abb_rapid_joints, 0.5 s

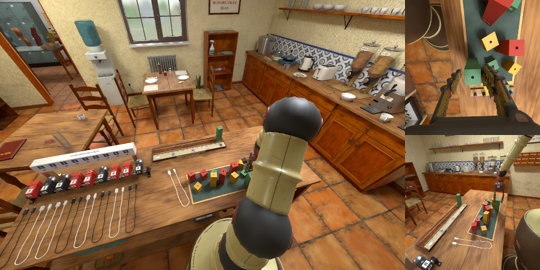R joints 62 4 36 107 0 33 53, 242 -404 146, 0 0 -100, 91 -42 0, 58. Torso joints 250. Base. Camera 39 136 947, 58 -45 -68, -61 -79 0
MoveAbsJ [62.3,4.5,35.7,106.7,-0.3,33.2,52.7], vmax, fine, tool0;
g_MoveTo 58.4;
Set_torso [249.6];
Set_base [0.0,0.0,0.0];

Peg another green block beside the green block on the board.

MoveAbsJ [62.3,4.5,35.7,106.6,-0.3,33.3,52.7], vmax, fine, tool0;
g_MoveTo 14.7;
Set_base [0.1,0.1,0.0];
